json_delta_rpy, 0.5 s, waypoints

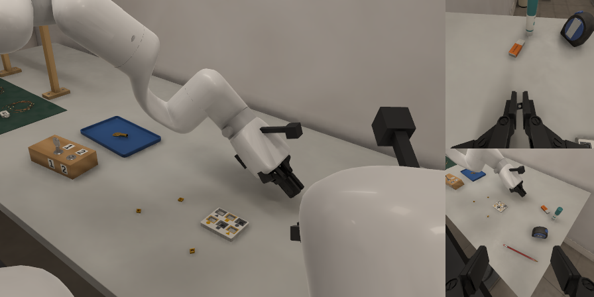R 353 -328 274, 57 57 -59, 70 -72 -1, 89. L 634 -68 63, 15 -76 -63, -98 -19 -1, 8. Camera 9 -445 556, 64 58 -50, 68 -73 2

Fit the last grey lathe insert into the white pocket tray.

{"right": {"position": {"x": -0.1, "y": 0.0, "z": 0.0}, "rotation": {"roll": -0.1, "pitch": 0.0, "yaw": -0.1}}, "left": {"position": {"x": -92.1, "y": 70.8, "z": -4.6}, "rotation": {"roll": 0.4, "pitch": 0.6, "yaw": -3.9}, "grip": 0.07}}
